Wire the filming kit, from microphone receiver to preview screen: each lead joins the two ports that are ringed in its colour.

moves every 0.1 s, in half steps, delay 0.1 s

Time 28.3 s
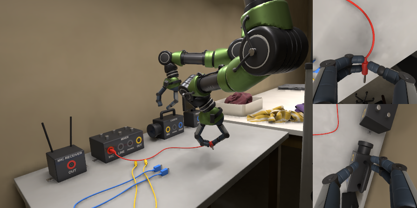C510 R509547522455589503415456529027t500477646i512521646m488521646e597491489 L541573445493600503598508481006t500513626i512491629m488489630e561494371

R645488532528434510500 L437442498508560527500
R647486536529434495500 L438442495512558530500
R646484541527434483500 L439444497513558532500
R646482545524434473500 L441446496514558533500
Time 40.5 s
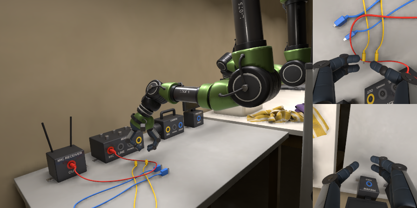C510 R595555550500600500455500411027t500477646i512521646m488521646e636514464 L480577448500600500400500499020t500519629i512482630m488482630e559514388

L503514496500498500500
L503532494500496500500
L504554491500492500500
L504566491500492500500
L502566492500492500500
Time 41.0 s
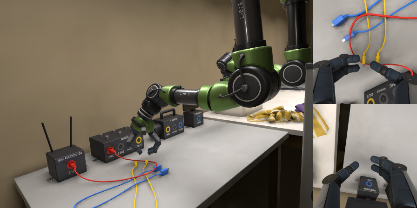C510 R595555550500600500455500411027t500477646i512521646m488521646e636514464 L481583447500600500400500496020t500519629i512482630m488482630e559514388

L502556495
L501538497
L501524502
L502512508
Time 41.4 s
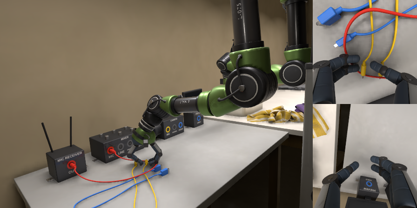C510 R595555550500600500455500411027t500477646i512521646m488521646e636514464 L481592447500600500400500493020t500519629i512482630m488482630e558514390

L502506512
L506506515t500501501
L504506516
L504508511t500502502
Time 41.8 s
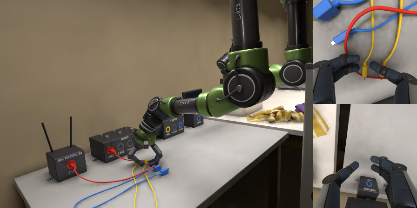C510 R596555550500600500455500411027t500477646i512521646m488521646e636514464 L481593449500600500400500493019t500518628i512482630m488482630e556514390

L502510508t500498502i500504500m500504501
Lt500497501i500505500
Lm500505500
Lt500497501i500505500m500505500
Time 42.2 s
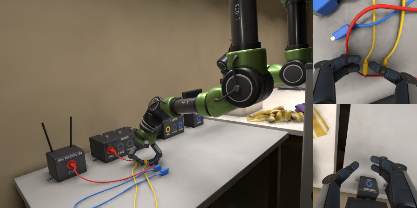C510 R596555550500600500455500411027t500477646i512521646m488521646e636514464 L481593450499600500400500493014t500516628i512485630m488484630e556514391

Lt500497501i500505500m500505500
Lm500505500
Lt500502502i500505501
Lt500499500i500501499m500501499
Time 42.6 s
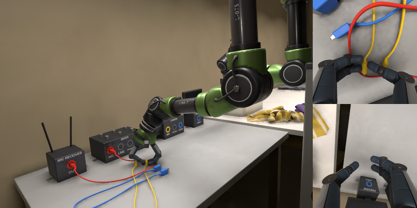C510 R596555550500600500455500411027t500477646i512521646m488521646e636514464 L481593451500600500400500494007t500513628i512489630m488488630e556514391

Lt500494497i500505497m500506497
Lt500488493i500509495m500509495
Lt500487493i500510495m500511495
Lm500510495
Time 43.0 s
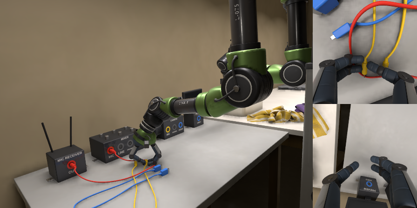C510 R596555550500600500455500411027t500477646i512521646m488521646e636514464 L481594451500600500400500494004t500511627i512490629m488489629e556515391

hold
Lt500490494
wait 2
L501498497
L501488497
L501470497
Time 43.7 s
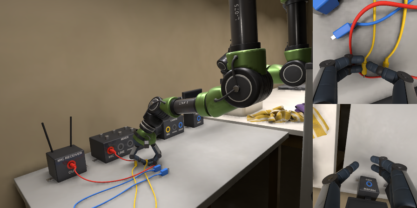C510 R596555550500600500455500411027t500477646i512521646m488521646e636514464 L481593450500600500400500494004t500511626i512491630m488489629e556515391

L503452501
L510438510500496500500
L521434522500492500500
L537444543500484500500
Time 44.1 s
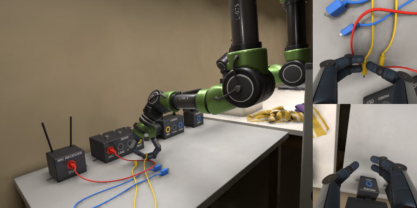C510 R595555550500600500455500411027t500477646i512521646m488521646e636514464 L482584452500600500400500492004t500511626i512491630m488489629e556514390

R502500499 L554458566502478499500
L573474588502470499500
L585484604502464499500
L594492613502460499500
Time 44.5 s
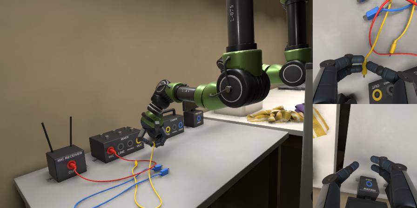C510 R595555550500600500455500411027t500477646i512521646m488521646e636514464 L493579466500600501403500476004t500511626i512491630m488489629e551515394

L597494615502458499500
L598494617502458499500
L597494615502460499500
L589496613501462497500
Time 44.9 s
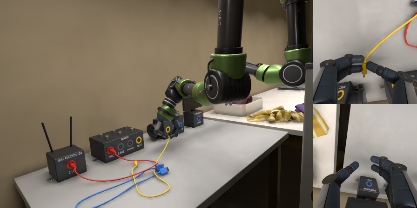C510 R596555550500600500455500411027t500477646i512521646m488521646e636514464 L509578486499600502412500453004t500511626i512491630m488489629e546514410

L582500608501464497500
L560506597501468497500
L537512585499476498500
L511518565499484498500
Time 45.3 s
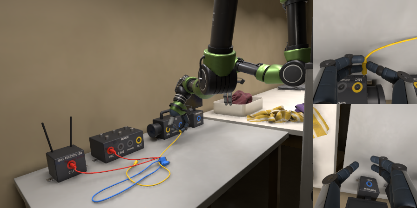C510 R596555550500600500455500411027t500477646i512521646m488521646e636514464 L520579504499600502422500437004t500511626i512491630m488489629e545509429

L492520548497492499500
L484518529499496498500
L485514518
hold
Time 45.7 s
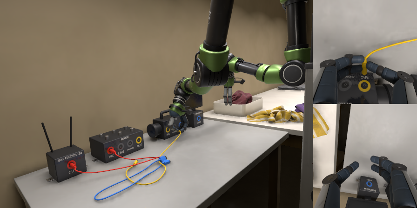C510 R596555550500600500455500411027t500477646i512521646m488521646e636514464 L518582511500600500425500434004t500511626i512491630m488489629e544505439

L496502502500500500500
hold
hold
hold
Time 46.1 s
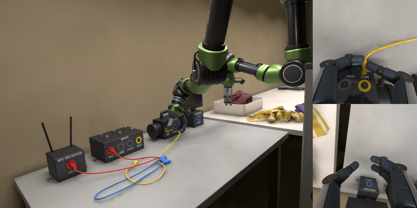C510 R596555550500600500455500411027t500477646i512521646m488521646e636514464 L518582511500600500425500434004t500511626i512491630m488489629e543505440

hold
hold
L498500496
hold
hold
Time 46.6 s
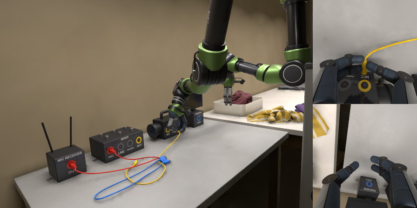C510 R596555550500600500455500411027t500477646i512521646m488521646e636514464 L518583511500600500425500434004t500511626i512491630m488489629e543505440

L500498496
hold
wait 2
L496498502t500486491i500513493m500513493
L492498507t500485490i500513492m500514493
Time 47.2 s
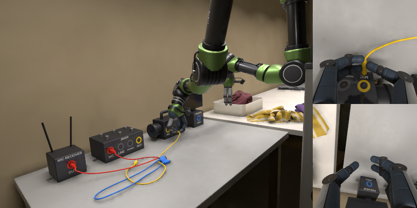C510 R596555550500600500455500411027t500477646i512521646m488521646e636514464 L518583511500600500425500434003t500511626i512491630m488489629e543505440

L484496513501500502500
L480496518i500514492m500514492
L478496521503502501500
L479496523
